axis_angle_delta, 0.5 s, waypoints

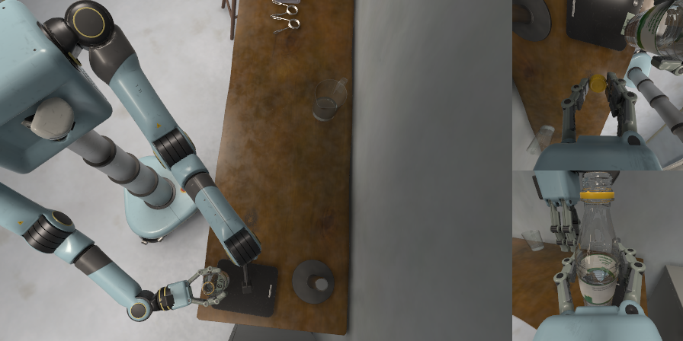R 658 90 259, 40 92 0, 92 -40 0, 56. L 634 193 241, -1 -2 -100, -59 -81 3, 30. Camera 687 206 1233, -22 16 -96, 64 77 -1

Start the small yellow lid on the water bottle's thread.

right position: -0.1 -0.1 -0.1; gripper: 5.0
left position: 2.7 -2.8 11.6; rotation: 0.14 -0.66 0.74 1.5; gripper: 2.1
